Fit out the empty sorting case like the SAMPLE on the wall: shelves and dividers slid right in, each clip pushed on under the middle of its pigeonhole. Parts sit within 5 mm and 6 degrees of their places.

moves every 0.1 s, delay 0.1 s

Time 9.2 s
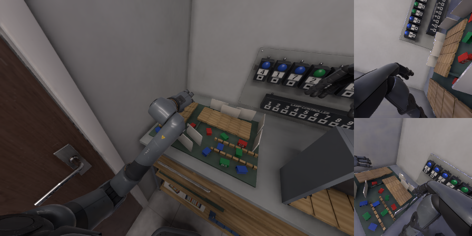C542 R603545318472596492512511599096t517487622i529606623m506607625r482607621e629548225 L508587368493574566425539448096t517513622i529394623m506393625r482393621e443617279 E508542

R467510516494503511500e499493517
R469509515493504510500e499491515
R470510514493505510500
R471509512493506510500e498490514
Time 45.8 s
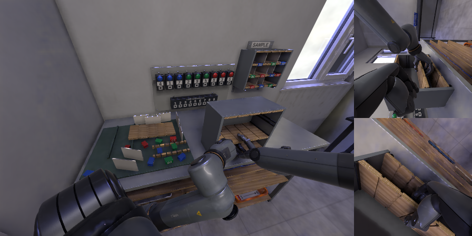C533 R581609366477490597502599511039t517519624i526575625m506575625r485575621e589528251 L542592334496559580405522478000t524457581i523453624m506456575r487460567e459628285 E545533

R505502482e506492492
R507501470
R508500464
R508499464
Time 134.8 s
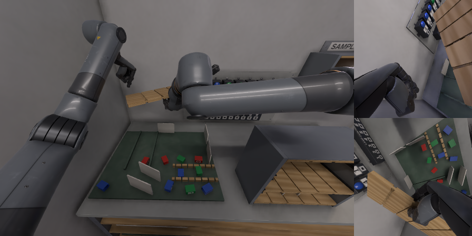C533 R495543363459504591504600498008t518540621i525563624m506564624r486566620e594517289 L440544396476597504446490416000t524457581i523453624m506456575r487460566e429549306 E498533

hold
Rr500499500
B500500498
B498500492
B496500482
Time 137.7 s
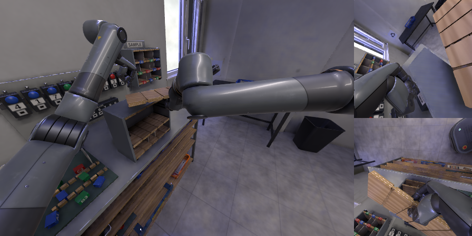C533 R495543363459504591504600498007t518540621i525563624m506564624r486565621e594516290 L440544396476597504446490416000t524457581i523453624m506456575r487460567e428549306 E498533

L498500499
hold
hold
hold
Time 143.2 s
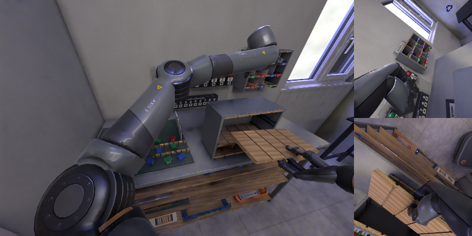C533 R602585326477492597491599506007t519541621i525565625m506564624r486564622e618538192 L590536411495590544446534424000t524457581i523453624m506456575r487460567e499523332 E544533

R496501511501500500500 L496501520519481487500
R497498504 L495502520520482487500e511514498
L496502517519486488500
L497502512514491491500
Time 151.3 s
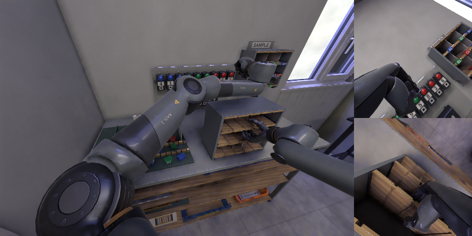C533 R591588369479496598503600505039t517519623i526575625m506575625r485575621e610548234 L589536425495565576491575435000t524457581i523453624m506456575r487460567e507533331 E544533

R508501467
R509500463
R507500467
R505500476
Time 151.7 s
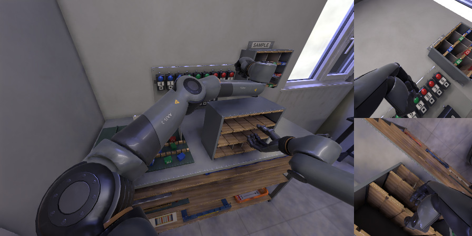C533 R594589355480496598503600505040t517519623i526575625m506575625r485575621e615548222 L589536425495565576491575435000t524457581i523453624m506456575r487460567e507533331 E544533

R502500486
hold
R500500499
hold
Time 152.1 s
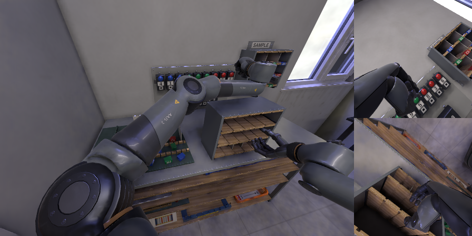C533 R595588350479496598503600505040t517519623i526575625m506575625r485575621e617548215 L589536425495565576491575435000t524457581i523453624m506456575r487460567e507533331 E544533

hold
Lt500499501i500498501
Lt499501515i501486504m500499509
Lt496516536i503465505m500492529
Lt494545540i504455501m500465545
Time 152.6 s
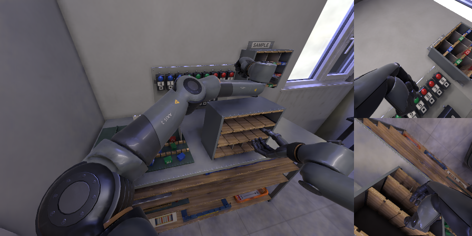C533 R595589350479496598503600505040t517519623i526575625m506575625r485575621e617548215 L589536425495565576491575435000t523456589i524445626m506456580r487460566e507533331 E544533

Lt495551527i504459497m500445539
Lt497540508m500451520
Lt499520498i502485496m500472504
Lt499508498m500485500
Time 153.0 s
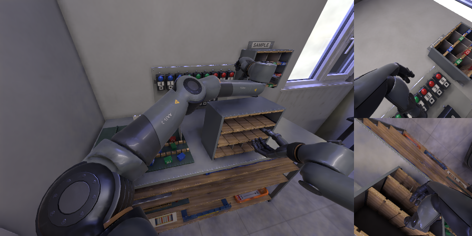C533 R595589350479496598503600505040t517519623i526575625m506575625r485575621e617548215 L589536425495565576491575435093t517509623i529398625m506401625r487460567e507533331 E544533

Lm500491500
hold
Lt500501500
R503502498 L496502501499500500500t500496501i499509501m500505499
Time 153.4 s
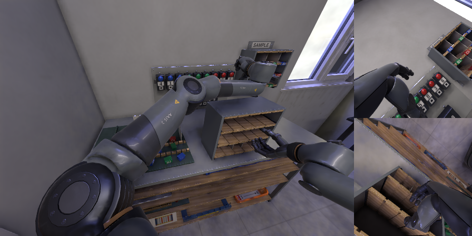C533 R595589350479496598503600505040t517519623i526575625m506575625r485575621e617548215 L589536425495565576491575435096t517512622i529394623m506393625r487460567e507533331 E544533

R510506493501501498500 L488506503497499501500t500490502i499515502m500511500
R520513485503503497500 L475512506494497503500t500486502i499515501m500511500
R531521476505504496500 L461520509490495506500t500488501i499512500m500512500
R539525470506506494500 L452526512487494507500i499510500m500512500e468493513
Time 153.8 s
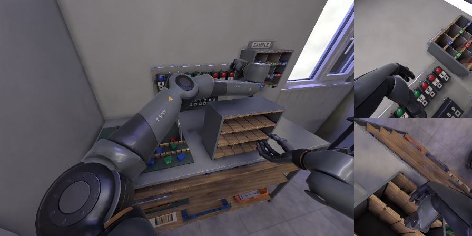C533 R602593345482494598506600507040t517519623i526575625m506575625r485575621e618551211 L581541427490570571491570430080t517503624i528409625m506403625r487460566e502531333 E544533

R541526467506507494500 L448528513486494507500i499511500m500512500e468493511
R540525466505508495500 L448527512486494507500t500497498i499511500m500512500
R540524464505510497500 L448527511486494507500t500492499i499511500m500512500
R540522462504512497500 L447528512486494506500t500490500i499512500m500512500
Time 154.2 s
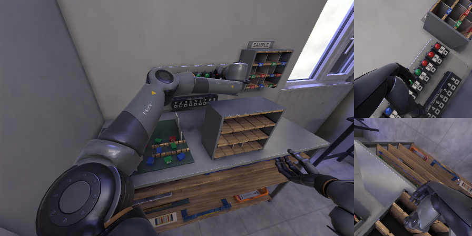C533 R620603331492487599515598514040t517519623i526575625m506575625r485575621e619565195 L558553432476581554491553416059t517495624i526422625m506418625r487460566e488529339 E544533

R540519461502512497500e489527465 L447527511487494506500t500489500m500512500
R540517461501512497500 L447526510487494506500t500489500i499507500m500511500
R539516460499511497500 L447526510487494505500t500489500m500506500e479500503
R539514460498510496500 L446526510487494505500t500489500m500504500
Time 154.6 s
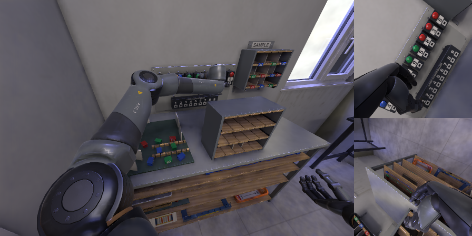C533 R638612314510485598522597512040t517519623i526575625m506575625r485575621e615576180 L534566436465587534495535406033t517482624i525433625m506433625r487460566e476531341 E544533

R538513461498510495500 L446526508487494505500t500499499i500502499m500502499
R533512465498509496500 L445526507488494504500t501489498i499507498m500507498r500499498
R525509473498507497500 L445526507489494504500t500496500i500500499m500501500r500499500
R514504485498504498500 L445526506490495504500t500491499i500503499m500503499
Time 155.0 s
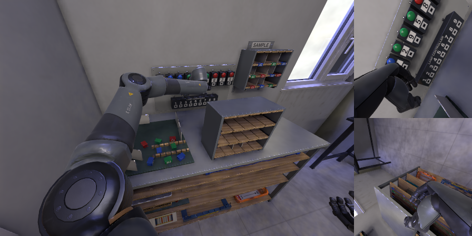C533 R654617297522488597529595505040t517519623i526575625m506575625r485575621e611577169 L509577439457589514502516401019t518473623i525438624m506438624r487460566e467532342 E544533

R507501494 L445526505491496504500t499502501i500496501m500497501r500500501
L444527504492496504500t499501501e480503498
L444527503493497504500m500497501
L446526502494498503500
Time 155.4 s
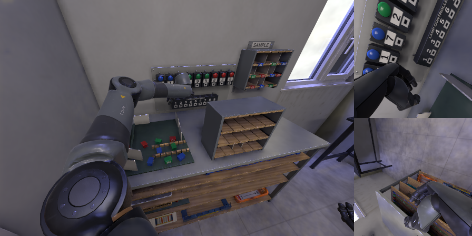C533 R657618294524489596531595503040t517519623i526575625m506575625r485575621e610577167 L485589440451587499507503400020t517472624i525435624m506436624r487459566e458535342 E544533

L445527501494498503500
L445527501495499504500
L447527500496499504500
L452524499497499503500
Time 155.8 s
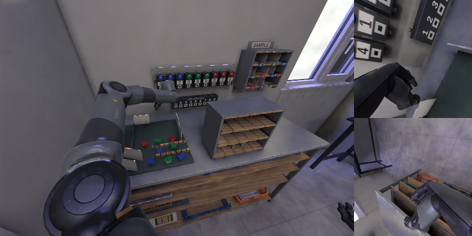C533 R657618295524489596530595503040t517519623i526575625m506575625r485575621e610577167 L458603440446583490510494401020t517472624i525435625m506435625r487459566e447539341 E544533

L466516499499500502500
R500500500 L480509500499500502500
L492504500
hold
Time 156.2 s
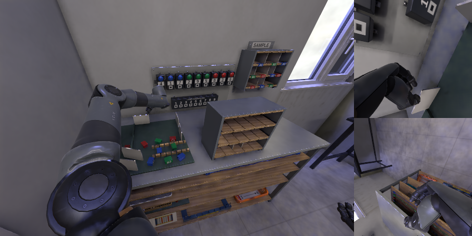C533 R657618295524489596531595503040t517519623i526575625m506575625r485575621e611577167 L447608440444582488511493401020t516472624i525435625m506435625r487459566e444541340 E544533

hold
hold
hold
L499503499
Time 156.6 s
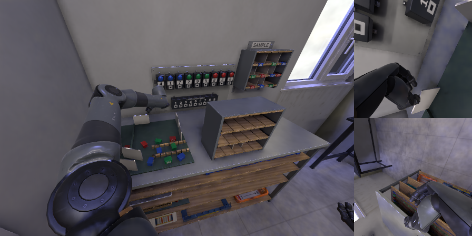C533 R657618295524489596530595503040t517519623i526575625m506575625r485575621e610577167 L447608440444582488510493401020t516472624i525435625m506435625r487459566e444541340 E544533

L499508499501500500500
L497513499
L495516499
L494516499e502502501
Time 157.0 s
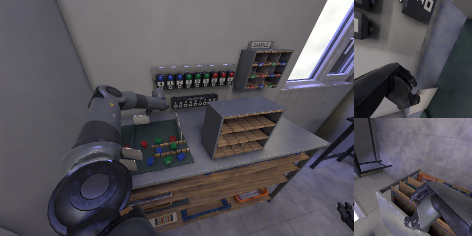C533 R657618295524489596530595503040t517519623i526575625m506575625r485575621e610577167 L447612440444582489511494401020t516472624i525435625m506435625r487459566e443542340 E544533

L494516499
L496511499
L497508499
hold
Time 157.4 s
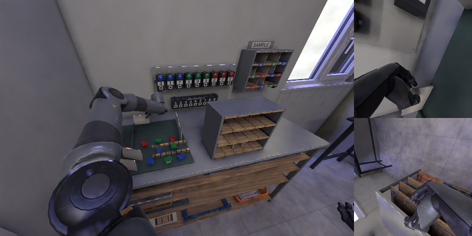C533 R657618295524489596530595503040t517519623i526575625m506575625r485575621e610577167 L444618439444582489511494401020t516472624i525435625m506435625r487459566e444543340 E544533

hold
Lt500495500i500503500m500503500
Lt500493500i500505500m500505500
L500500500t500493500m500505500
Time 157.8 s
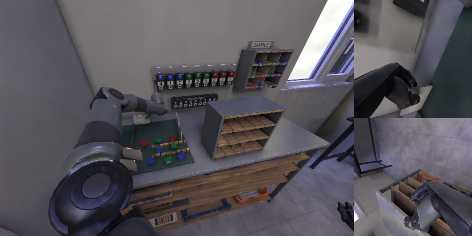C533 R657618295524489596530595503040t517519623i526575625m506575625r485575621e610577167 L444618439444582489511494401017t516470624i525436625m506436625r487459566e444544340 E544533

Lt500494500i500505500m500505500
Lt500494500i500505500m500505500
Lt500494500i500505500m500505500
Lt500495500i499505500m500505500
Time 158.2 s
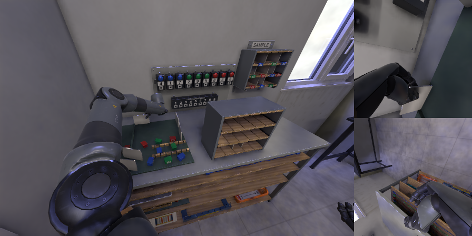C533 R657618295524489596530595503040t517519623i526575625m506575625r485575621e611577167 L444618439444582489511494401003t516462624i524442625m506443625r487459566e444544340 E544533

Lt500497499i500501500
Lt501490496i500504498m500503498r500500499
Lt502482493i499507497m500506496r500500497
Lt503478491i499510496m500508495
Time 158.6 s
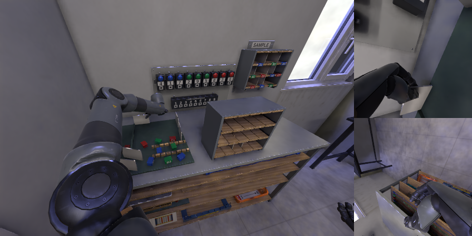C533 R657618295524489596530595503040t517519623i526575625m506575625r485575621e611577167 L444619439444582489511494401000t516460624i524443625m506444625r487459565e444544340 E544533

Lm500509495r500500497
Li499511496r500500497
hold
Lr500500497
L500498500
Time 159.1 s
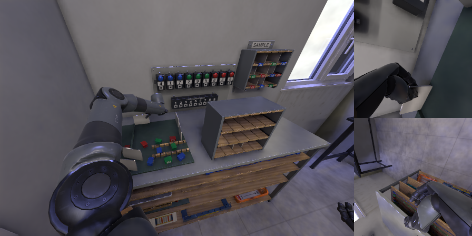C533 R657618295524489596530595503040t517519623i526575625m506575625r485575621e610577167 L444619439444582489510494401000t516459624i524444625m506445624r487459562e444544340 E544533

L500492500r500499497
L501484499
L508472495501497498500
L519464490501493495500r500499498
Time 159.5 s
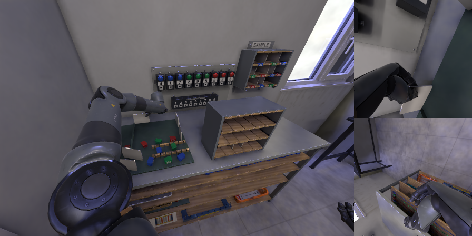C533 R657618295524489596530595503040t517519623i526575625m506575625r485575621e610577167 L444615439444582489510494401000t516459624i524444625m506445624r487458558e443542340 E544533

L531462484502488493500
L541464479503485491500
L544466477503484490500
L544467476503483490500e507486499
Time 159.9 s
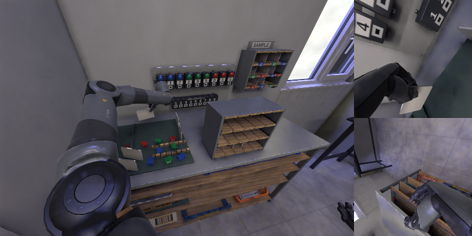C533 R657618295524489596530595503040t517519623i526575625m506575625r485575621e610577167 L460598431457589483528496404000t516459624i524444625m506445624r486457556e441535338 E544533

L544468474503485490500e507486499
L544469472503488491500e505488498
L543471468502492493500e502490497
L542474465502497495500e500490497
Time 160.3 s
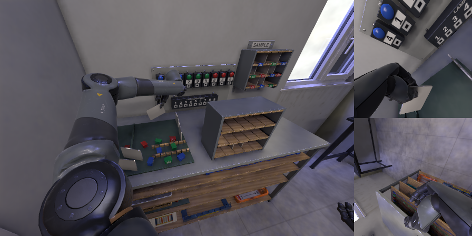C533 R657618295524489596530595503040t517519623i526575625m506575625r485575621e610577167 L477586421472594481545496411000t516459624i524444625m506445624r486457556e443531337 E544533

L541477461502502496500e497491496
L540480458501506498500e497492496
L539482455501510499500e498492496
L537484453501512501500
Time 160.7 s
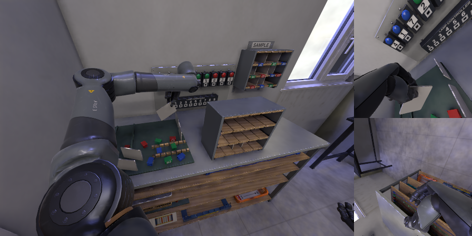C533 R657618295524489596531595503040t517519623i526575625m506575625r485575621e610577167 L497575402477596486541497409000t516459624i524444625m506445624r486457556e441526335 E544533

L536486451501515502500
L535488449501519503500
L533490449501521504500
L533491447501523505500
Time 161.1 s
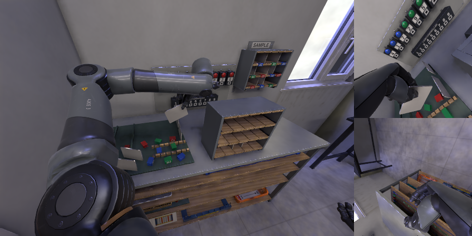C533 R657618295524489596530595503040t517519623i526575625m506575625r485575621e610577167 L510569384472596494521500402000t516459624i524444625m506445624r486457556e441525334 E544533

L533493446501525506500e510489499
L532495446501526506500
L533497446501527506500
L534499447501527506500
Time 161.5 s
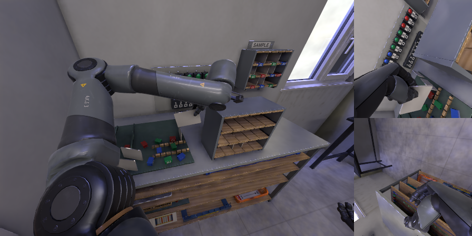C533 R657618295524489596530595503040t517519623i526575625m506575625r485575621e610577167 L524566362465593509484503401000t516459624i524444625m506445624r486457556e445521334 E544533

L535502449501528506500
L537505450501530506500e528489501
L539510453502531505500
L540516457502531504500
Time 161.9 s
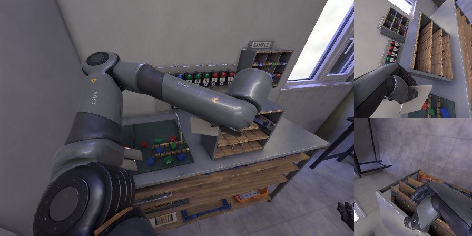C533 R657618295524489596530595503040t517519623i526575625m506575625r485575621e610577167 L539566340464589527444502417000t516459624i524444625m506445624r486457556e455517335 E544533

L542525466501531503500
L543533475501531502500e529509506
L543539482500530501500
L540540489500528500500
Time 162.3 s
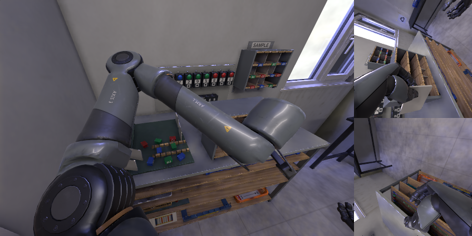C533 R657618295524489596530595503040t517519623i526575625m506575625r485575621e610577167 L560578324478586546410500456000t516459624i524444625m506445624r486457556e472520338 E544533

L530533503500522500500
L518524515500516500500
L507514518500509499500
L500505515500503499500
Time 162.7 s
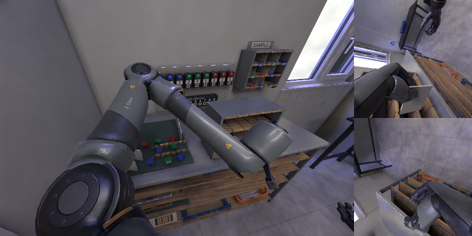C533 R657619295524489596530595503040t517519623i526575625m506575625r485575621e610577168 L571590325490586550402499482000t516459624i524444625m506445624r486457556e474526340 E544533

L499501509
hold
hold
Lt503481493
